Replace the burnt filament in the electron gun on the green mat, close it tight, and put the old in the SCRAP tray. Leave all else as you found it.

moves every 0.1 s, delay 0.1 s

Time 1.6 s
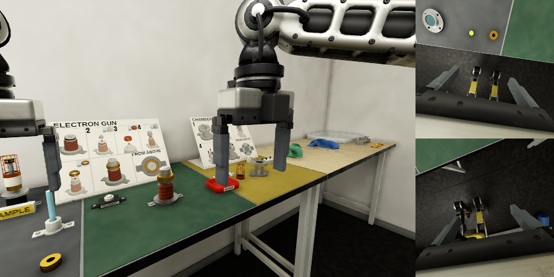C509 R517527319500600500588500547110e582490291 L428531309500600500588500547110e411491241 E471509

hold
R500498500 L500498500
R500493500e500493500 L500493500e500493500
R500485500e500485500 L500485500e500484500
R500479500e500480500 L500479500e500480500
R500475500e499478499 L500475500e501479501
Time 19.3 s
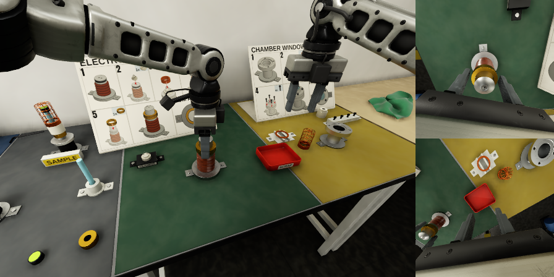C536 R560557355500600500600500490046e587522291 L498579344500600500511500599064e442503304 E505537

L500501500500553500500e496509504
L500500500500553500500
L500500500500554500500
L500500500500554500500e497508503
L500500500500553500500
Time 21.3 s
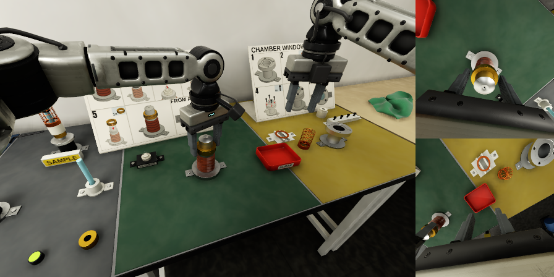C536 R560557355500600500600500490046e587522291 L498580344500600500413500451064e435520310 E505537

L500500500500553500500e500504501
L500500500500553500500
L500500500500554500500e499502500
L500501500500554500500
L500500501500539500500
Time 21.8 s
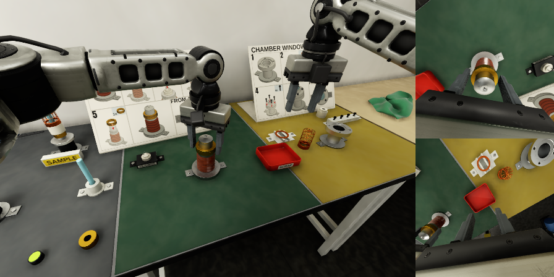C536 R560557355500600500600500490046e587522291 L498580344500600500408500540064e434522310 E505537

L500500500500517500500
hold
hold
L500500500500500500478
hold
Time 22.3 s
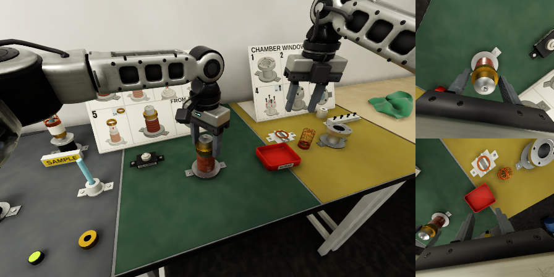C536 R560557355500600500600500490046e587522291 L498580344500600500428500569064e434523310 E505537

hold
hold
hold
L499500500500486500500
L499500500500464500500e500494499
L500500500500450500500
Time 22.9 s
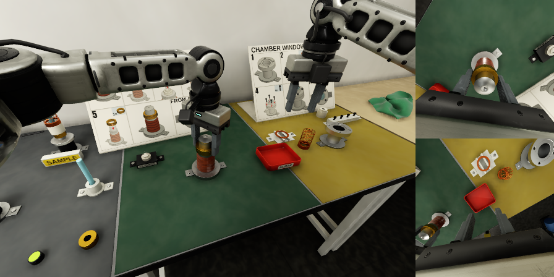C536 R560557355500600500600500490046e587522291 L498580344500600500418500557053e434523310 E505537

L500500500500447500500
L499500500500447500500e502496500
L499500500500447500500
L499500500500447500500
L499500500500447500500e501494499
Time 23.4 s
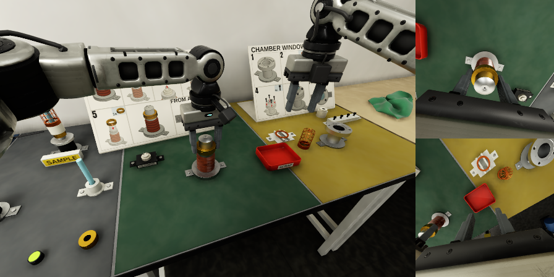C536 R560557355500600500600500490046e586522291 L498580344500600500404500471053e435520310 E505537

L499500500500447500500
L499499500500447500500e502493499
L499499500500447500500
L499499500500447500500
L499499500500447500500e501493498
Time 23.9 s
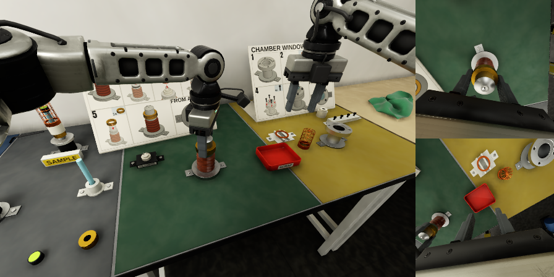C536 R560557355500600500600500490046e586522291 L498580344500600500474500403053e435518309 E505537

L499499500500447500500
L499499500500447500500e502491498
L499499500500447500500
L499499500500447500500
L499499500500447500500e503492498
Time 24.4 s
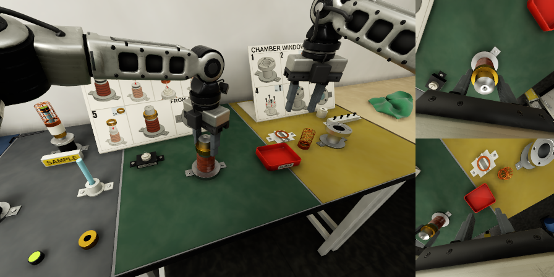C536 R560557355500600500600500490046e586522291 L498580344500600500575500434053e436514308 E505537

L499499500500447500500
L499499500500447500500
L499499500500447500500e505491498
L499499500500447500500
L499499500500447500500e504490497
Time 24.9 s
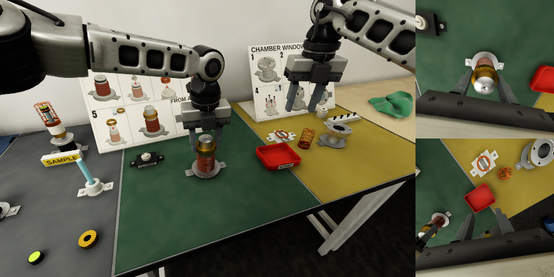C536 R560557355500600500600500490046e587522291 L498580344500600500596500528053e438510307 E505537

L499499500500447500500
L500499500500447500500
L500499500500447500500e506489495
L500499500500447500500
L499499500500447500500
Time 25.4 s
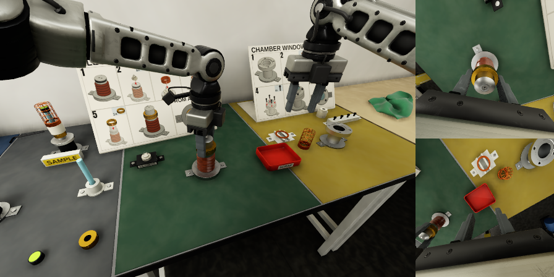C536 R560557355500600500600500490046e587522291 L498580344500600500527500596053e440505305 E505537

L499498500500461500500
L500499500500483500500
Le503496498
hold
hold
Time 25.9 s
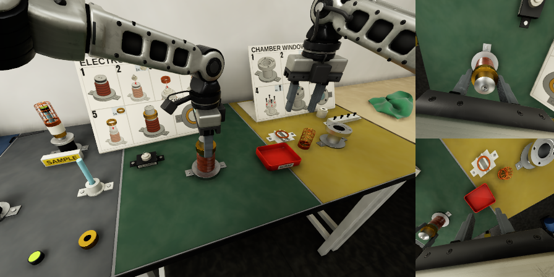C536 R560557355500600500600500490046e587522291 L498580344500600500482500598053e442502304 E505537

L499499500500500500511
hold
L500499500
L501500500500514500500
L500500500500536500500
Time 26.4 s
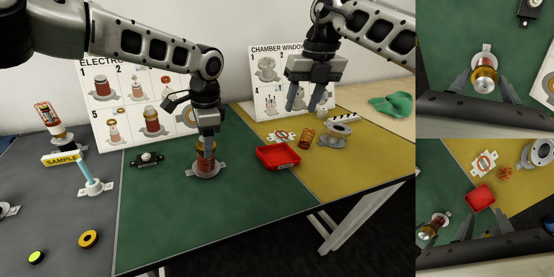C536 R560557355500600500600500490046e587522291 L498579344500600500482500598064e442502304 E505537

L499501500500549500500
L500501500500553501500e496508503
L500500500500553500500
L501500500500553500500
L500501500500553500500e497508503
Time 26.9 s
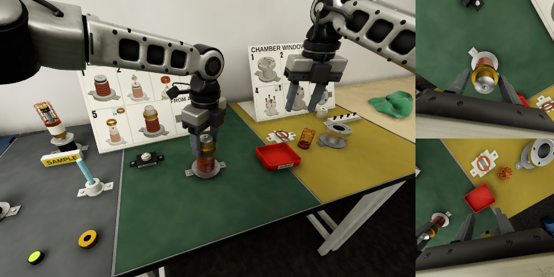C536 R560557355500600500600500490046e586522291 L498579344500600500563500578064e439507306 E505537

L500500500500553500500
L500500500500552500500
L500501500500552500500e497507502
L500500500500553500500
L500500499500553500500
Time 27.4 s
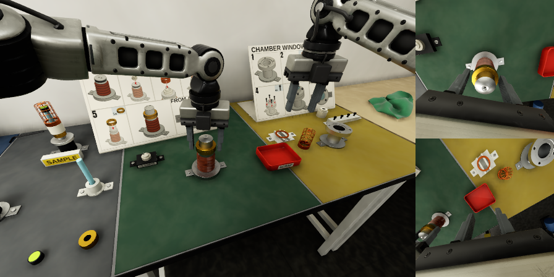C536 R560557355500600500600500490046e587522291 L498579344500600500598500479064e437511308 E505537

L500500500500553500500e498506502
L500500500500553500500
L500500500500553500500
L500501500500553500500e499505501
L500500500500552500500
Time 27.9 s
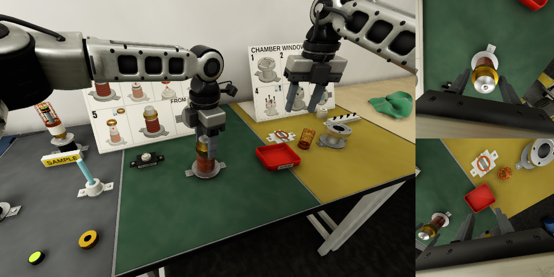C536 R560557355500600500600500490046e587522291 L498580344500600500533499406064e436516309 E505537

L500500500501552500500
L500500500501553500500e499504501
L500501500500553500500
L500500500500553500500
L500500500500553500500e500504501
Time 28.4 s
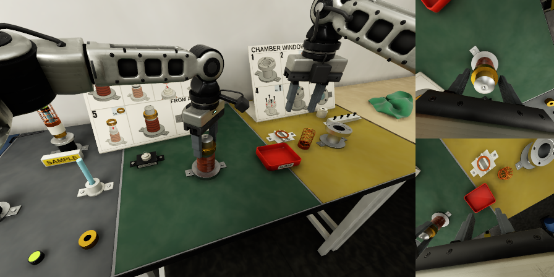C536 R560557355500600500600500490046e587522291 L498580344500600500438500421064e435519309 E505537

L500500500500553500500
L500500500500553500500
L500501500500553500500e500504501
L500500500500552500500
L500500500501552500500
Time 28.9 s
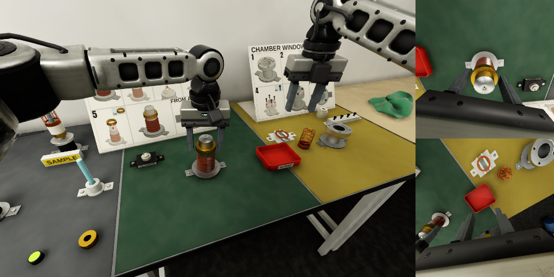C536 R560557355500600500600500490046e587522291 L498580344500600500400500501064e435521310 E505537

L500500500500553500500e499503500
L500500500500539500500
L500500500500517500500
L500500500500504500500
hold
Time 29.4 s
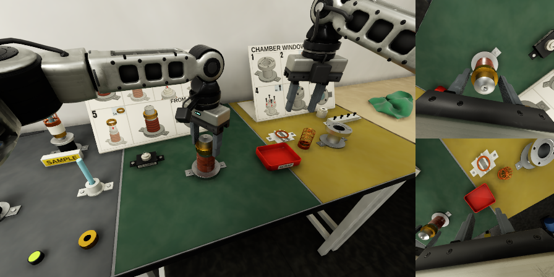C536 R560557355500600500600500490046e587522291 L498579344500600500428500569064e434523310 E505537

L500500500500500500478
hold
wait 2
L500500501500499500500
L500500501500485500500
L500500501500464500500e500496499
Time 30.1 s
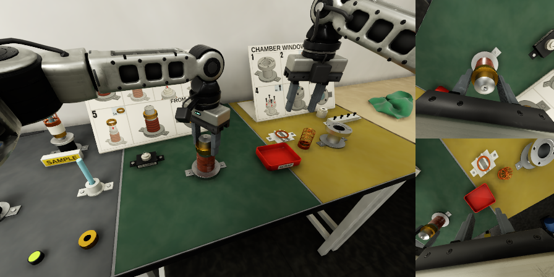C536 R560557355500600500600500490046e587522291 L498579344500600500428500569054e434523310 E505537

L500500501500451500500
L500500501500447500500
L499500501500446500500e500494499
L499500501500446500500
L499500501500446500500
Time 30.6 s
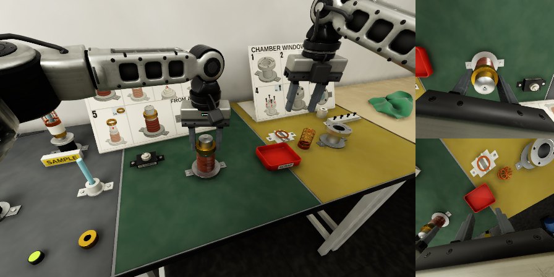C536 R560557355500600500600500490046e587522291 L498580344500600500400500491054e435521310 E505537

L499500501500446500500e501494499
L499500501500447500500
L499500501500447500500
L499499500500446500500e502493499
L499499500500446500500
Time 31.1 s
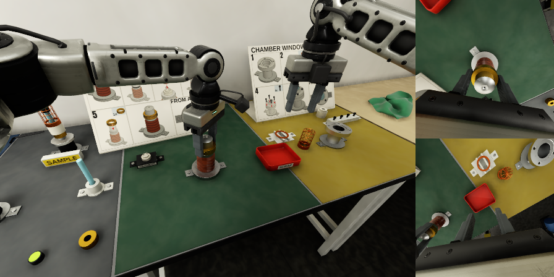C536 R560557355500600500600500490046e587522291 L498580344500600500454500411054e435519310 E505537

L499499500500446501500
L499499500500446501500e502493498
L499499500500446500500
L499499500500446500500e502491498
L499499500500447500500
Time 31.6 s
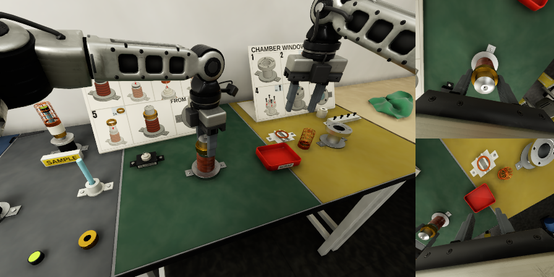C536 R560557355500600500600500490046e587522291 L498579344500600500543500410054e436515309 E505537

L499499500500447500500
L499499500500446500500e503491497
L499499500500446500500
L499499500500446500500
L499499500500446500500e504490497
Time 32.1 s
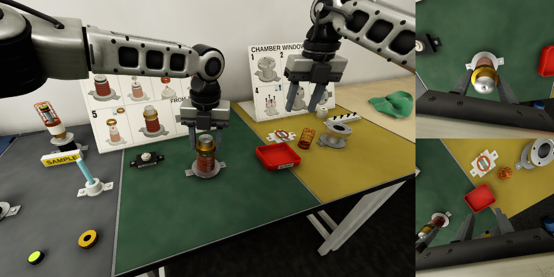C536 R560557355500600500600500490046e586522291 L498579344500600500600500498054e437511308 E505537

L499499500500446500500
L500499500500447500500
L500499500500447500500e505490496
L500499500500447500500
L500499500500447500500
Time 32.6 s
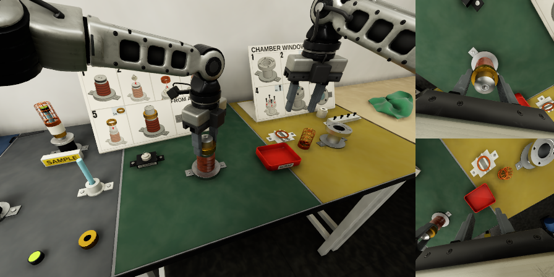C536 R560557355500600500600500490046e587522291 L498579344500600500554500584054e440506306 E505537

L500499500500447500500e506489495
L500499500500461500500
L500499500500483500500
L500499500500496500500
hold
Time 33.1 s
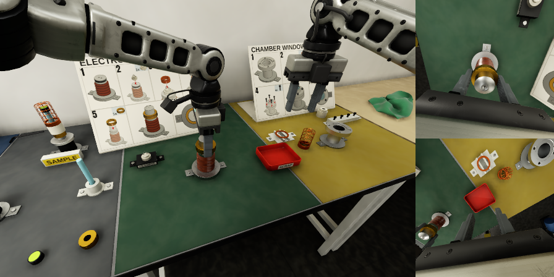C536 R560557355500600500600500490046e587522291 L498579344500600500482500598054e442503304 E505537

L500499500500500500510
hold
hold
L500500500500515500500
L500500500500537500500
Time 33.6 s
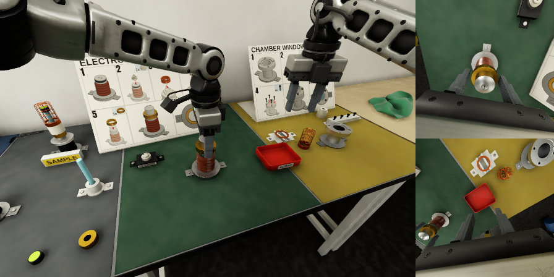C536 R560557355500600500600500490046e587522291 L498579344500600500481500598064e442502304 E505537

L500501500500550500500e495508504
L500501500500553500500
L500500500500554500500
L499500500500554500500e496508503
L500500500500554500500
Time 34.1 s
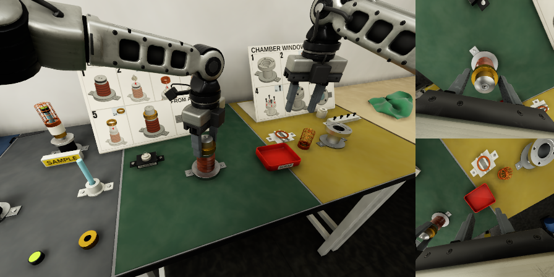C536 R560557355500600500600500490046e587522291 L498579344500600500564500577064e439508306 E505537

L500500500500554500500
L500501500500554500500e497508503
L500500500500554500500
L500500499500554501500
L500501500500554501500e500507502
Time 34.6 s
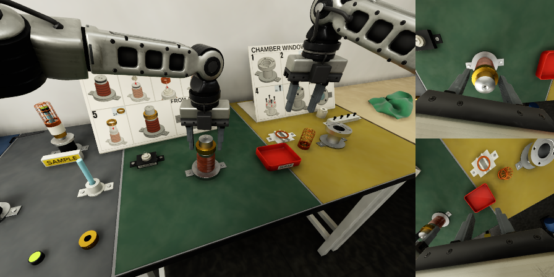C536 R560557355500600500600500490046e587522291 L498579344500600500599500484064e437512308 E505537

L500500500500555500500
L500500500500555500500e497506501
L500500500500554500500
L500500500500554500500e498505501
L500500500500554500500
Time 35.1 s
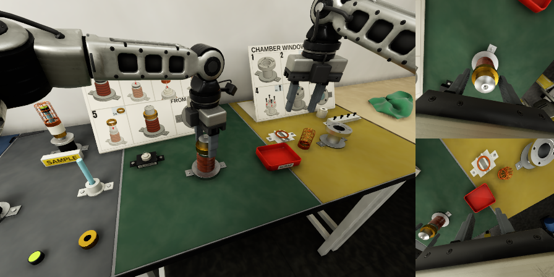C536 R560557355500600500600500490046e587522291 L498579344500600500537500407064e436516309 E505537

L500500500500554500500
L500501500500554500500e501505502
L500500500500554500500
L500500500500554500500
L500501500500554500500e500504501
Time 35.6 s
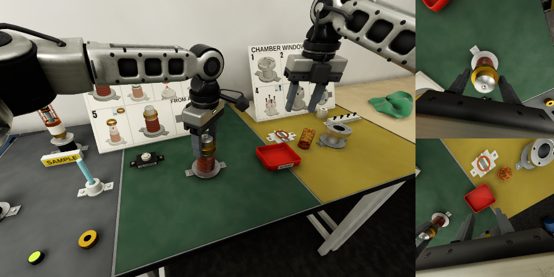C536 R560557355500600500600500490046e587522291 L498579344500600500447500415064e435519309 E505537

L500500500500554500500
L500499500500554500500
L500500500500540500500e499502500
L500501500500518500500
hold
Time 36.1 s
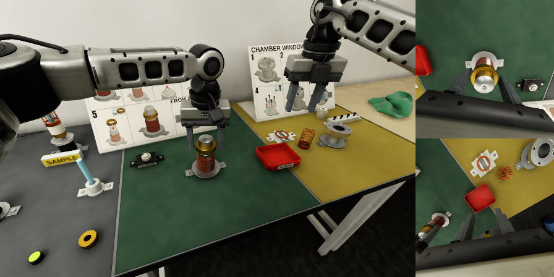C536 R560557355500600500600500490046e587522291 L498579344500600500400500504064e435521310 E505537

hold
L500500500500499500478
hold
hold
hold
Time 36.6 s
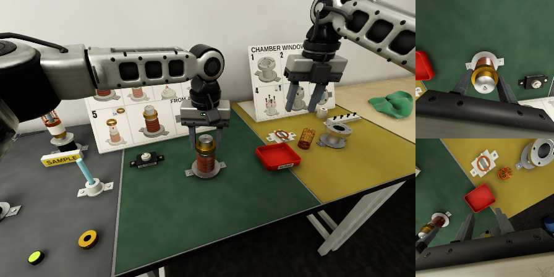C536 R560557355500600500600500490046e587522291 L498579344500600500400500507053e435521310 E505537

hold
L499500500500486500500
L499500500500464500500
L499499500500451500500e502495500
L499499500500447500500
L499499500500447500500
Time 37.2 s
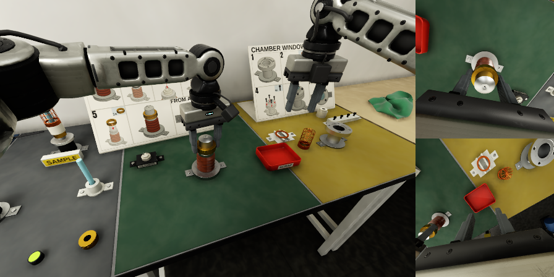C536 R560557355500600500600500490046e587522291 L498579344500600500407500463053e435520310 E505537

L499499500500447500500e502493499
L499499500500447500500
L499499500500446501500
L499499500500446501500e503493499
L499499500500447500500
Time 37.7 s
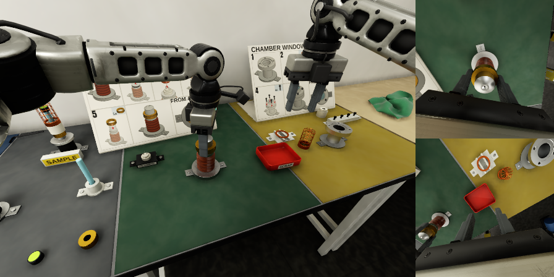C536 R560557355500600500600500490046e586522291 L498579344500600500493500400053e435518309 E505537

L499499500500447500500e501492498
L499499500500447500500
L499498500500447500500e504492499
L499498500500447500500
L499498500500446500500e503491498
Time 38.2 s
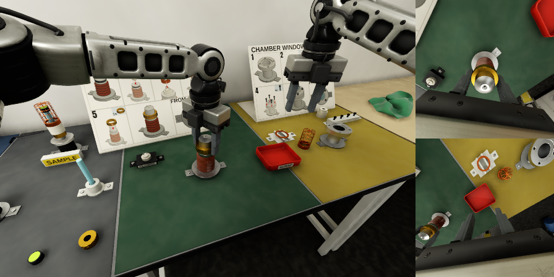C536 R560557355500600500600500490046e586522291 L498579344500600500581500441053e436514308 E505537

L499498500500446500500
L499498500500447500500
L499498500500447500500e504491497
L499498500500447500500
L499498500500447500500e504489496
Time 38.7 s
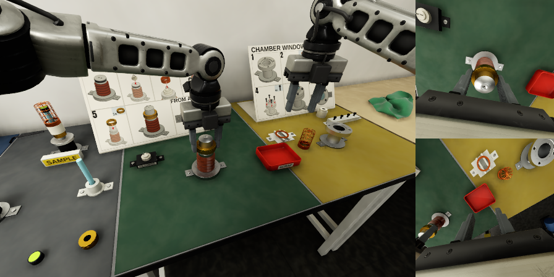C536 R560557355500600500600500490046e587522291 L498579344500600500596500528053e438510307 E505537

L499498500500447500500
L499498500500447500500
L500498500500460500500e504492497
L500499500500482500500
hold
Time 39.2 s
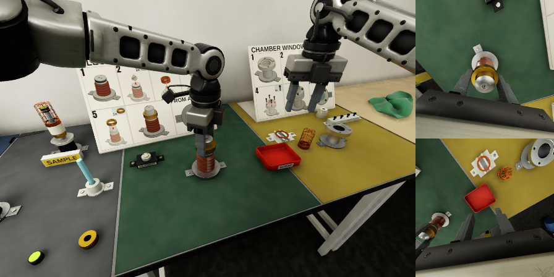C536 R560557355500600500600500490046e587522291 L498579344500600500533500595053e440506306 E505537

hold
L500499500500500500510
L500499500500500500509
hold
hold
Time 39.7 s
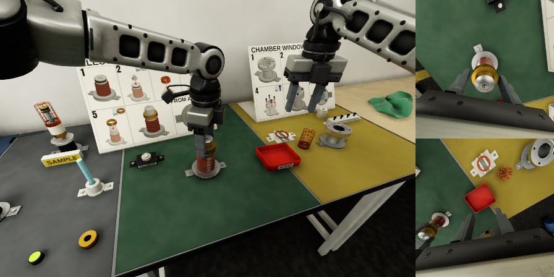C536 R560557355500600500600500490046e587522291 L498578344500600500532500595062e440505305 E505537

L500499500
L500495500
L500492500
L500491500
L500492500
L500495500
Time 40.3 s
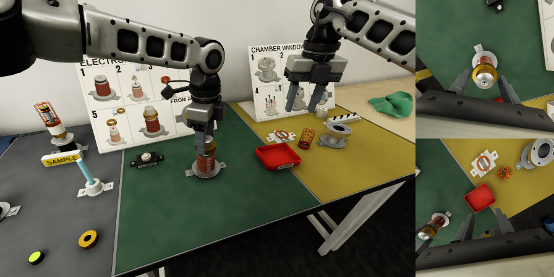C536 R560557355500600500600500490046e587522291 L498576344500600500532500595062e440504305 E505537

hold
hold
L500500500500500500466
hold
hold
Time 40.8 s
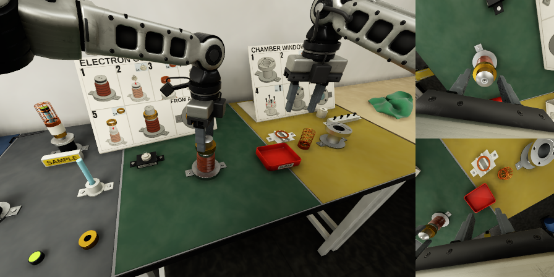C536 R560557355500600500600500490046e587522291 L498574344500600500532500595045e440504305 E505537

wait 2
L500498500
L500495500
L500489500
L500483500
L501476499
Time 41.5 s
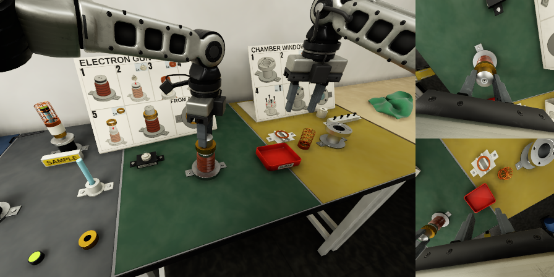C536 R560557355500600500600500490046e587522291 L498572344500600500532500595036e439503304 E505537

L501468498e502485492
L504470490500504500500
L507481478500508500500
L510493468500513500500
L512500462500517500500
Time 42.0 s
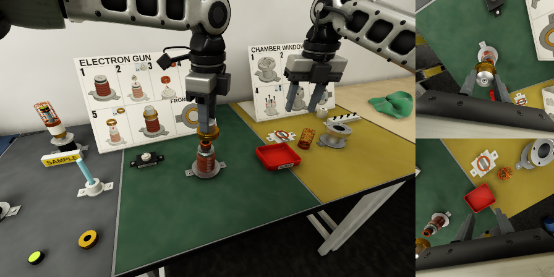C536 R560557355500600500600500490046e587522291 L500559339500600500537500593036e439496301 E505537

L512509462500518500500
L510520467500518500500e500500500
L507531478499519500500e503507505
L504540489499519500500e504516510
L501546496500519500500e504522513
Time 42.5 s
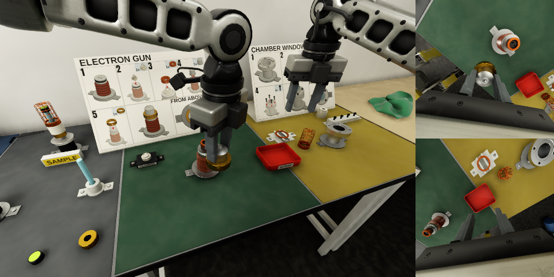C536 R560557355500600500600500490046e587522291 L505567321500600500567500575036e438496300 E505537

L500549499500519500500e504525513
L500543500500519500500e505523511
L500534500500519500500e504519508
L500523500500517500500
L500514500500514500500
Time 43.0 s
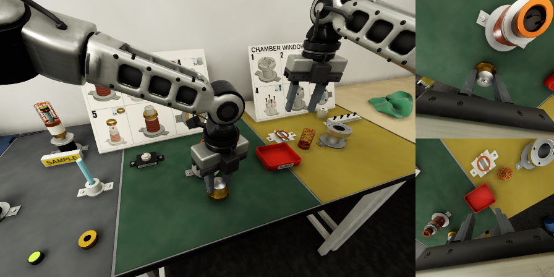C536 R560557355500600500600500490046e587522291 L505591320500600500589500546036e440508306 E505537

L500507500500508500500
L500503500500503500500
L500500500
hold
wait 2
L500500500500500500510
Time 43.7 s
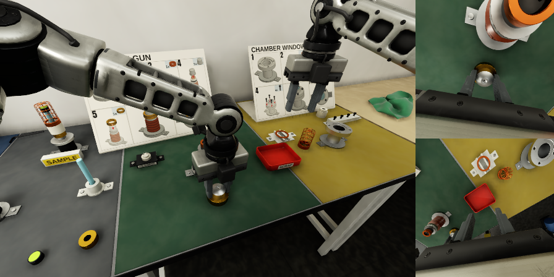C536 R560557355500600500600500490046e587522291 L505595320500600500595500533036e441511308 E505537

hold
hold
hold
L500497500
L500487500
L500475500
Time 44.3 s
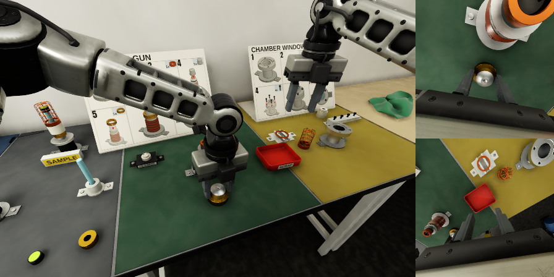C536 R560557355500600500600500490046e587522291 L505595320500600500595500533046e441511308 E505537

L499461500
L500452500500501500500e493477490
L500451502e495477489
L498457506500501500500e496483491
L494469517
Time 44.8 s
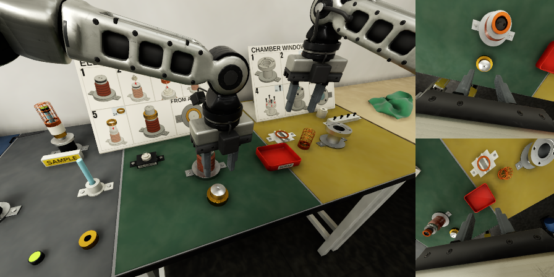C536 R560557355500600500600500490046e587522291 L505574321500600500595500532046e437501303 E505537

L491480528
L488491537
L487499541500501500500
L488505536
L491511526
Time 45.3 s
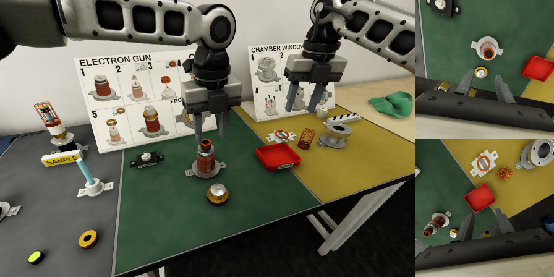C536 R560557355500600500600500490046e587522291 L500564337500600500595500531046e436502304 E505537

L496520514500501501500e504509504
L499526506e503509504
L500523502501501500500e500508503
L500517500
L500508499
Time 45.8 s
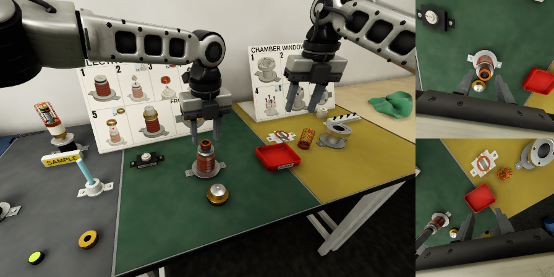C536 R560557355500600500600500490046e587522291 L498574344500600500596500529046e438508306 E505537

L500502500
hold
hold
L500500500500500500474
hold
hold
